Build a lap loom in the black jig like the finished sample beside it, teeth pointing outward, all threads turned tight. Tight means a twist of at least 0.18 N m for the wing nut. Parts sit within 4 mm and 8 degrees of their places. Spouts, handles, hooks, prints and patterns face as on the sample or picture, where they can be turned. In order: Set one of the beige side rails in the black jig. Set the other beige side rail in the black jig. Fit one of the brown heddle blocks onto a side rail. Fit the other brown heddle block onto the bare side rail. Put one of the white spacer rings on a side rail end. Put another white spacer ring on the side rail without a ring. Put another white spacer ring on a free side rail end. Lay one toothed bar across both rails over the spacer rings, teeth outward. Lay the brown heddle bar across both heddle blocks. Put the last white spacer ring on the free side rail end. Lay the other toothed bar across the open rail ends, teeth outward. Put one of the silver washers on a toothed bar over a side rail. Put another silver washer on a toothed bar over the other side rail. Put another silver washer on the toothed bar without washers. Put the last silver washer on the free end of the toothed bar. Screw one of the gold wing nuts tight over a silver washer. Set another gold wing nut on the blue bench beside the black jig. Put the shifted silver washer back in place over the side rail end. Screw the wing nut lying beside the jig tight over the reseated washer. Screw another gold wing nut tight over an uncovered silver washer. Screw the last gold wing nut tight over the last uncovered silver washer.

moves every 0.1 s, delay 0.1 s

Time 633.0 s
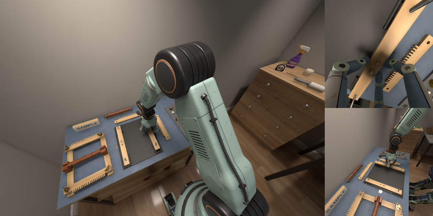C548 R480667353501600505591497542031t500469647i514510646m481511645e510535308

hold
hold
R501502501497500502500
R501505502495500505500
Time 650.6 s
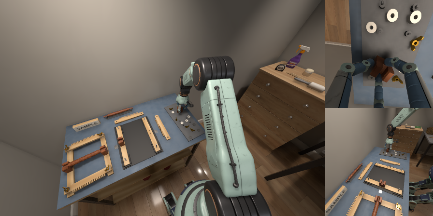C548 R536668400499600501400499495027t500481647i520511647m480511648e539551332

Rt500507496i487493494m514493494
Rt500510495i484491492m516492492
R500499500i485492493
R500494500i485493493
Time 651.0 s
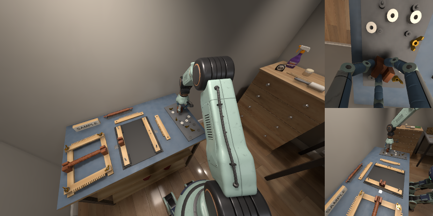C548 R536668400499600501400499495024t500482645i519510646m482510646e539551332

R500488500i485494493
R496483496500502500500t500507497i484495493
R491480492500506500500m515494493
R481481483500512499500
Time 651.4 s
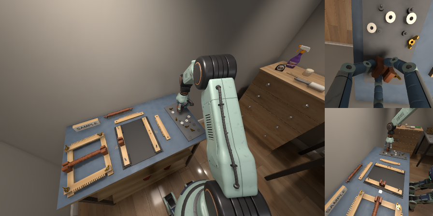C548 R535664399499600501400499496022t500483645i519509646m482509646e538548330

R472485475500517499500
R466491469500520500500
R464496467499521501500
R463499467499522500500
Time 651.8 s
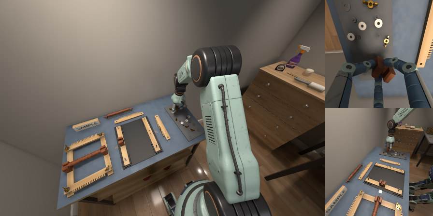C548 R525658390500600502402500519022t500483645i518510646m482509646e533540323

R463500467499523500500i484495493m516495493
R463500466500523500500
R463500467500522501500
R463500466499522501500
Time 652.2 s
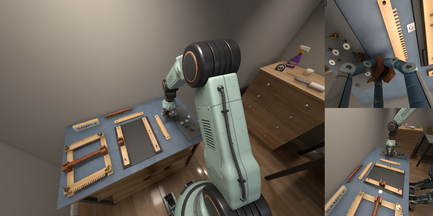C548 R508657375500600501414500551022t500484645i518510646m482509646e526534315

R464500467499523500500
R464500467500523500500
R464500467500522501500
R467502470500520501500
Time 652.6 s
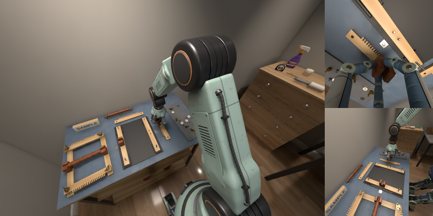C548 R492658361500600501435499576022t500484645i518510646m482509646e519531308

R471504474500518501500
R481508483499512500500t500506498i483496493m517496493
R490510491499506500500
R496507497
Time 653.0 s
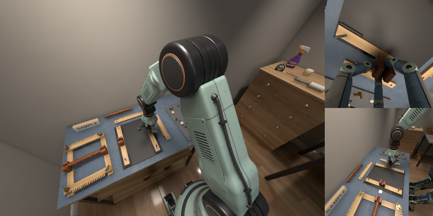C548 R480659350500600501457499590022t500484645i518510646m482509646e513530304

R499502499500501501500
hold
hold
R502503499502499501500
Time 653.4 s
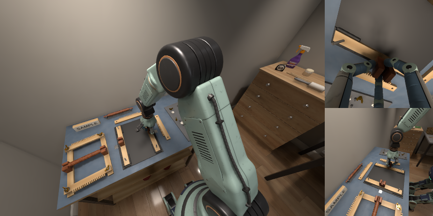C548 R479661349499600501459499591022t500484645i518510646m482510647e512531305

R502506499504499501500
R501507499503499501500
R500508499
R500509500t500504498i483496492m517496492
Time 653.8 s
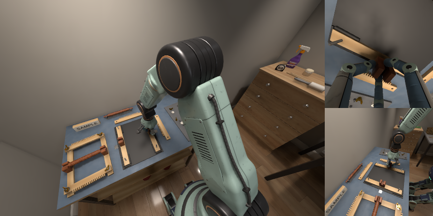C548 R480663348498600504458495590022t500484645i518510646m482510647e512531305

R500508500
R500505500
hold
hold
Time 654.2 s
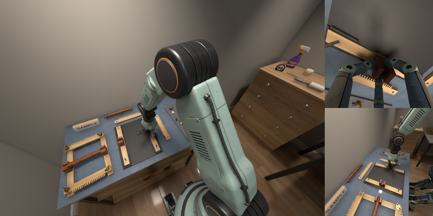C548 R480666348498600505458495590022t500484645i518510646m482510646e511533306

Rt500502499i491498497m509498497
Rt500499500i499500500m500500501
Rt500498500i502501500m498501500
Rt500496500i503502500m497502500
Rt500490500i507504499m494505499
Rt500490501i507505500m493505500
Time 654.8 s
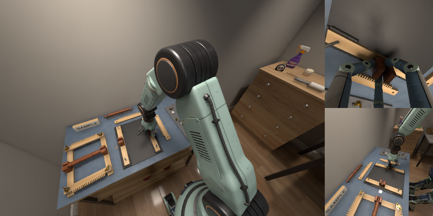C548 R480666348498600504458495590029t500481645i521512646m479511647e511533306

Ri504502500m496503500
Ri501501501m499501500
R500496500
R500489500t500499500
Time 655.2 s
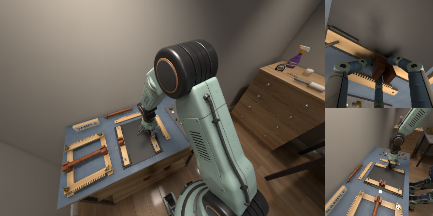C548 R480666348498600504458495590042t500472646i526515647m474515647e511533306

R501482501
R503476503
R509477510
R517482520
